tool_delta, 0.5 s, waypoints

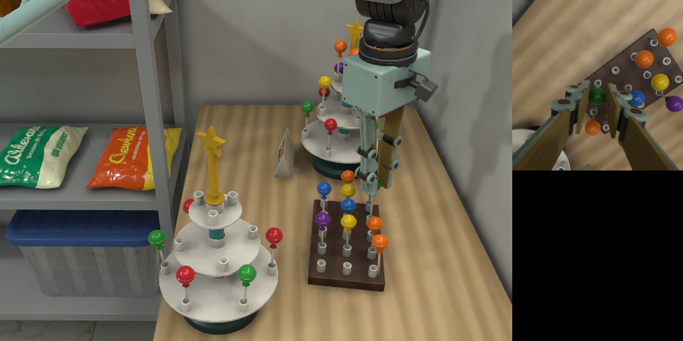R 220 570 780, 6 100 -1, -80 4 -60, 25. Base. Camera 704, 0 58 82, 100 0 0

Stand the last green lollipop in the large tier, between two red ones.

R483562412498501523499 B500500500
